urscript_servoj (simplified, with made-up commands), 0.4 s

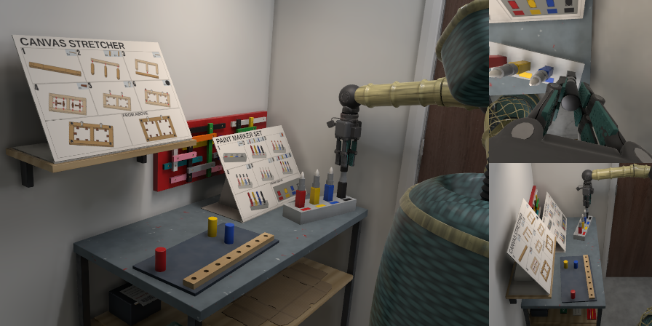R joints 147 52 21 78 -56 -81 13, 755 -626 986, -1 -1 -100, -16 -99 1, 24. Torso joints 467. Base. Camera -167 715 1368, 71 -65 -25, -66 -75 5
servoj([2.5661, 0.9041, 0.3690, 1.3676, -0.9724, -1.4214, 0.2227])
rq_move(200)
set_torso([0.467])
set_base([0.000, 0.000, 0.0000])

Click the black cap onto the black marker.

servoj([2.5625, 0.9060, 0.3650, 1.3728, -0.9740, -1.4100, 0.2241])
rq_move(226)
set_base([0.000, 0.000, -0.0004])
